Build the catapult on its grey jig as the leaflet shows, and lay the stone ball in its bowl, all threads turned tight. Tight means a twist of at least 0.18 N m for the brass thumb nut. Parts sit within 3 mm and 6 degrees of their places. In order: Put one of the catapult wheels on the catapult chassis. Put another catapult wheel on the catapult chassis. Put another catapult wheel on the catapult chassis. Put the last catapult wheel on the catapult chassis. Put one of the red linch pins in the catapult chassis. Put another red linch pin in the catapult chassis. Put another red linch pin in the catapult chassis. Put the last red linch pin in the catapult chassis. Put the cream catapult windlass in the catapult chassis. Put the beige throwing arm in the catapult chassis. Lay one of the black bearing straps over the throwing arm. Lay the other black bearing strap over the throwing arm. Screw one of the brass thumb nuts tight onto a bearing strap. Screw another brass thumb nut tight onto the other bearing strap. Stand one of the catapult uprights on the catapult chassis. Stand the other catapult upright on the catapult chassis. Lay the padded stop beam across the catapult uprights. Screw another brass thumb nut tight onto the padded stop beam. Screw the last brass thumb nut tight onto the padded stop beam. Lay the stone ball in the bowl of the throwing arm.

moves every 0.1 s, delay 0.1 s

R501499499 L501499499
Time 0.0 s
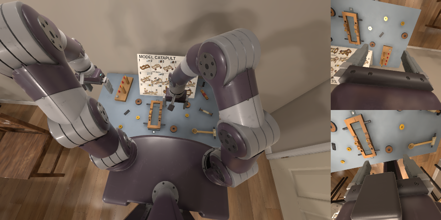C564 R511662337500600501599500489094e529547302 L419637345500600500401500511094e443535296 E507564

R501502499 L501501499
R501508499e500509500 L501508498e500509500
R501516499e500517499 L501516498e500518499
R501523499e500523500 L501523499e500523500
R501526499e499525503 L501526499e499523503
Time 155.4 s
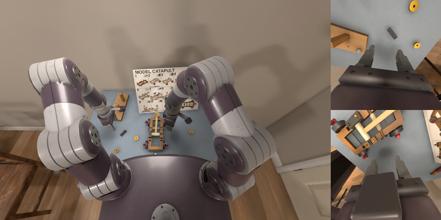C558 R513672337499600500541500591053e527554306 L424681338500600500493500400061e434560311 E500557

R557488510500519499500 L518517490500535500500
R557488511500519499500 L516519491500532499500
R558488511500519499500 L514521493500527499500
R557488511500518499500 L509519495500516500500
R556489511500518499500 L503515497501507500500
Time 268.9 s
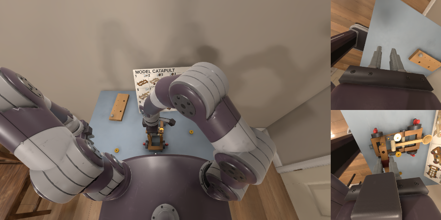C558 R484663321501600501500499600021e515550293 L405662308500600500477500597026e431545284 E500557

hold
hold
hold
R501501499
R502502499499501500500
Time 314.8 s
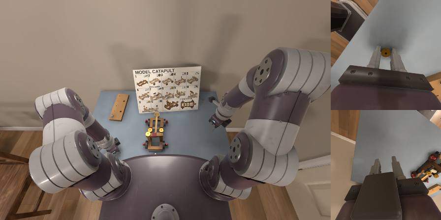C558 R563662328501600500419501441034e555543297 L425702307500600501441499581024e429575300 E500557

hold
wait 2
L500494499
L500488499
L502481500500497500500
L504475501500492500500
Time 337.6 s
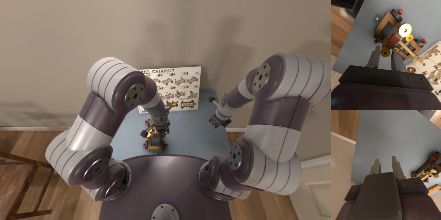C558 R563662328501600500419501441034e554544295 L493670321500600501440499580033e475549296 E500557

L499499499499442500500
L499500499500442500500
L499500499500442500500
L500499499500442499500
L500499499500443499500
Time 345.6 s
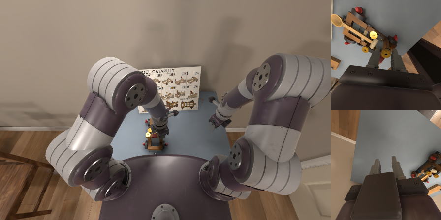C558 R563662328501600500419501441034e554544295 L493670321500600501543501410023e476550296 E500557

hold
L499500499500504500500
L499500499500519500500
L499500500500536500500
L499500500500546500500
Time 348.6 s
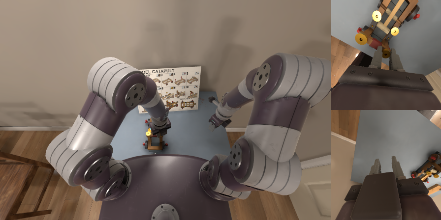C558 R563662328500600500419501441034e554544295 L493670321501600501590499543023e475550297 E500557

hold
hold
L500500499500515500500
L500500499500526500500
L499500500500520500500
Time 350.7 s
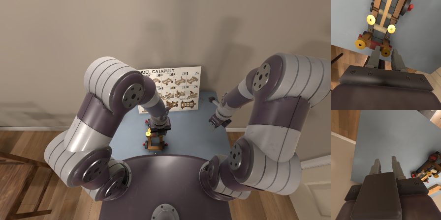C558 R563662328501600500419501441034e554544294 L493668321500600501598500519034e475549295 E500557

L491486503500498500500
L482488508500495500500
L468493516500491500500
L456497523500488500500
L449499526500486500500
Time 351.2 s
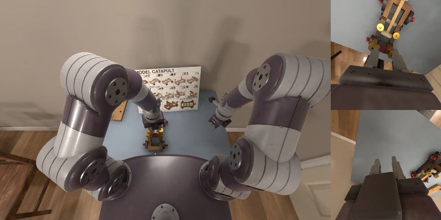C558 R563662328500600500419501441034e554544295 L483662326501600501596499529038e468545294 E500557

L446499527500485501500
L446497527500485501500
L446496528501485501500
L447495527501486502500
L446496527500485502500
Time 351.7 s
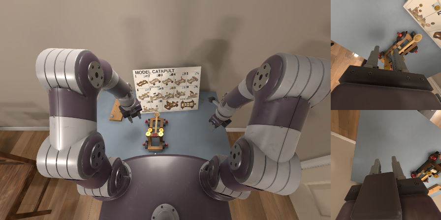C558 R563662328500600500419501441034e554544294 L454661341502600500584498554038e454546300 E500557

L446501528500484502500
L447507528500484502500
L449515526501484501500
L451524525501484501500
L455533523500484502500
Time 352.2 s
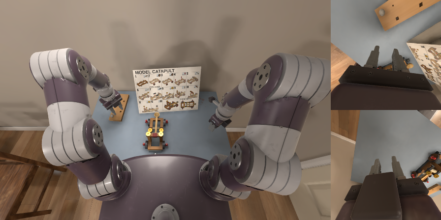C558 R563662328500600500419501441034e554544294 L426665355502600500565499576038e439553310 E500557

L460538520500484502500
L469539515501487501500
L478537510501491501500
L488529505501495501500
L496519502
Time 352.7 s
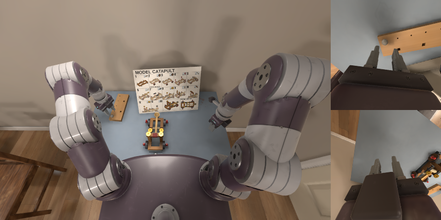C558 R563662328501600500419501441034e555544294 L409685363501600499547500588038e427572323 E500557

L500509500
hold
hold
hold
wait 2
L501499499
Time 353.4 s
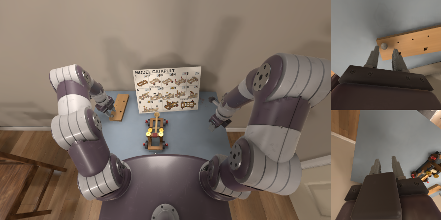C558 R563662328501600500419501441034e555544294 L409688364501600500546500589038e426576325 E500557

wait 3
L499503498500500501500
L497508497
L497512497
L498513498
L499511499501499501500
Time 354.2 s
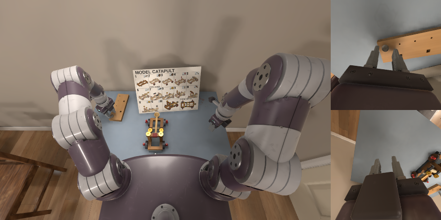C558 R563662328501600500419501441034e555544294 L408692363500600500546500589038e425578325 E500557

L500509499
hold
L500501499
hold
L500499499500500500462
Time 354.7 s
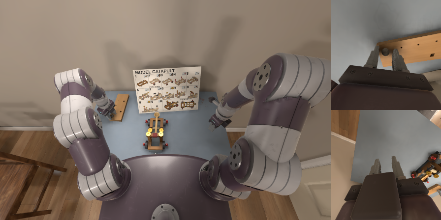C558 R563662328501600500419501441034e555544294 L408696363499600501545500589038e424581326 E500557

hold
hold
hold
hold
hold
L500494499
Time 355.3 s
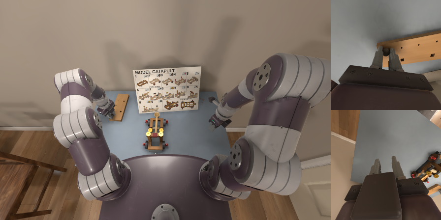C558 R563662328501600500419501441034e555544294 L408696363499600500545500589020e424581326 E500557

L501488499
L506482499
L515478498
L530476498500501500500
L545477499499501499500
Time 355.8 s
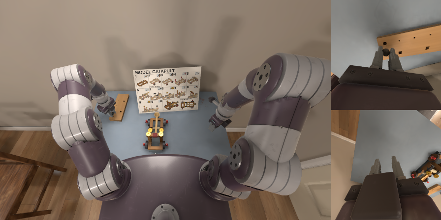C558 R563662328501600500419501441034e555544294 L412688363499600501545500589020e427575325 E500557

L555480499499501499500
L559484498
L561489498500502499500
L561494498
L562498499
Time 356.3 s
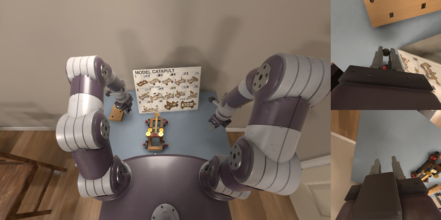C558 R563662328501600500419501441034e554544294 L442680363499600501548500588020e445566323 E500557

L562499499499501499500
L562500498
L560500498500501498500
L554502499500501498500
L545506499
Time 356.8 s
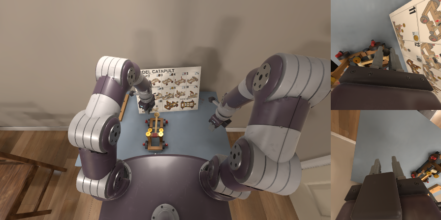C558 R563662328501600500419501441034e554544294 L474680363499600500549500587020e464566322 E500557

L527510499
L510513499
L501509499
hold
hold
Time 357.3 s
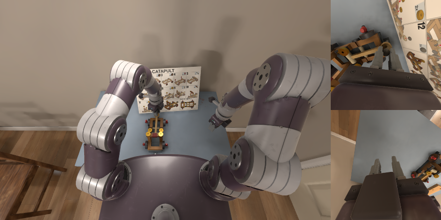C558 R563662328501600500419501441034e554544294 L484685363500600499549500587020e472571324 E500557

hold
L499503500
L498506501
L498505501
L499504499
L499503498
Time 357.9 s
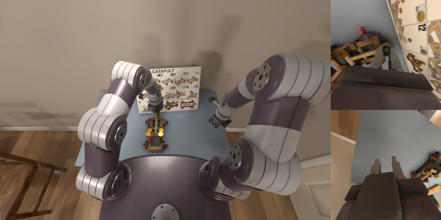C558 R563662328501600500419501441034e554544294 L484686364500600500549500587020e471572325 E500557

L500503499
L500504499
L500504499
L499502499
hold
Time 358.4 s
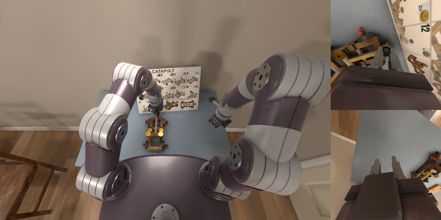C558 R563662328501600500419501441034e554544294 L484689363500600500549500587020e472574325 E500557

hold
L499500499500501500510
L499500499500501500509
hold
hold
hold
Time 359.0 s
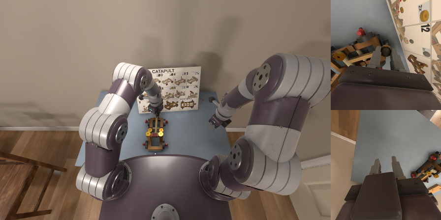C558 R563662328501600500419501441034e554544294 L484689364500600500550500586029e472574326 E500557

hold
L500496499
L500491499
L500487499
L498484499500499500500
L493482495500497500500
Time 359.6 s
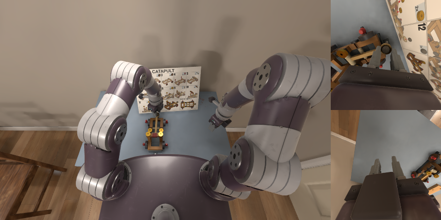C558 R563662328501600500419501441034e554544294 L484685363500600500550500587029e471572324 E500557

L485480491500495500500
L472481482500490500500
L460482475500486500500
L453482471499484501500
L451481470499483501500
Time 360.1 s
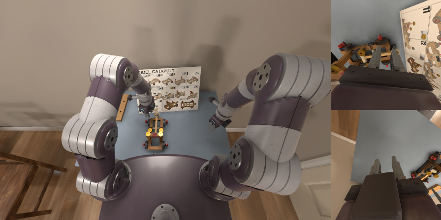C558 R563662328500600500419500441034e554544294 L470675355501600501534499594029e464561318 E500557

L451481469499482501500
L452481469499482501500
L452481469499483501500
L451482469500483501500
L451482470500483501500
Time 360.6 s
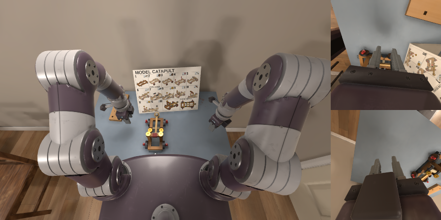C558 R563662328500600500419500441034e554544294 L444665339501600501503499600029e449549304 E500557

L452481470499483501500
L457483473499484501500
L464486476499486501500
L474490483499491501500
L483494489499495501500
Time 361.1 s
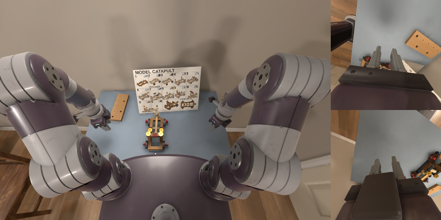C558 R563662328500600500419501441034e555544295 L422657325501600501475499597029e440542290 E500557

L492497495499497501500
hold
hold
hold
hold
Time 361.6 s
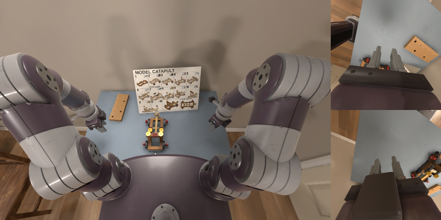C558 R563662328501600500419501441034e554544295 L419656323500600500471500596029e438541288 E500557

hold
hold
hold
hold
L500499499
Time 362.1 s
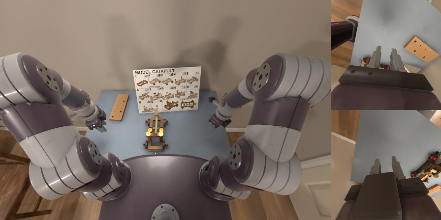C558 R563662328501600500419501441034e554544295 L419656323500600500471500596029e438541288 E500557

hold
hold
hold
hold
hold
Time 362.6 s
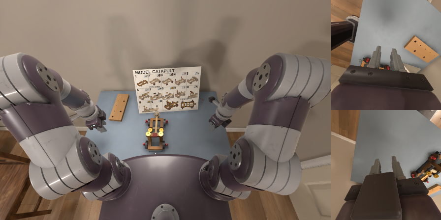C558 R563662328501600500419501441034e554544295 L419656323500600500471500596029e438541288 E500557

done
